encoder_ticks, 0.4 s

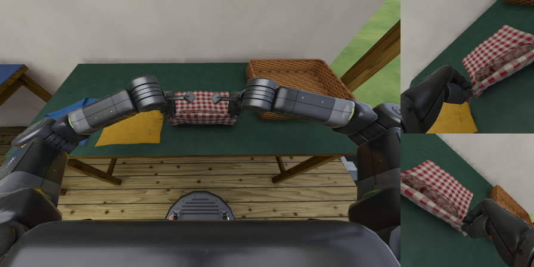R joints 78 44 -79 124 44 -88 77, 457 -130 902, 0 0 -100, 100 0 0, 0, tips 15 39 125, 22 49 125, 8 48 126, -13 47 122, -28 49 109. L joints 65 37 -64 123 38 -97 70, 456 114 904, -1 0 -100, -100 0 1, 0, tips 15 -40 125, 21 -51 126, 4 -48 125, -12 -47 122, -27 -49 110. Torso joints 258. Base. Head 0 54. Camera 99 0 1332, 52 0 -85, 0 -100 0
2931,2547,1151,3460,2544,1046,2926,0,15,39,125,22,49,125,8,48,126,-13,47,122,-28,49,109,2792,2475,1317,3446,2486,941,2841,0,15,-40,125,21,-51,126,4,-48,125,-12,-47,122,-27,-49,110,258,0,0,2048,2047,2667

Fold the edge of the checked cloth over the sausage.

2945,2500,1169,3292,2564,1114,2825,0,20,73,107,19,30,116,5,37,120,-13,47,122,-28,49,109,2826,2426,1331,3270,2495,1018,2744,0,20,-74,107,19,-29,115,5,-39,120,-12,-47,122,-27,-49,110,258,0,0,2048,2047,2666
